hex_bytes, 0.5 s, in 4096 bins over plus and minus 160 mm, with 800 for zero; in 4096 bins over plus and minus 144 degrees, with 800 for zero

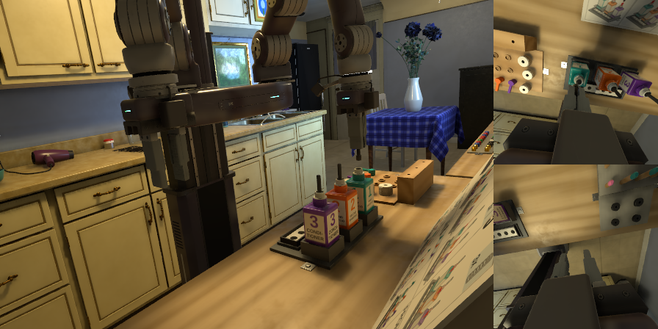R -134 119 485, 0 100 1, -68 1 -74, 30. L 243 151 734, 1 100 0, -67 1 -74, 6. Base. Camera 347, -3 23 97, 99 11 0

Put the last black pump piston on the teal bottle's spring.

800800800800800800AE1813844853800800800F54800800800
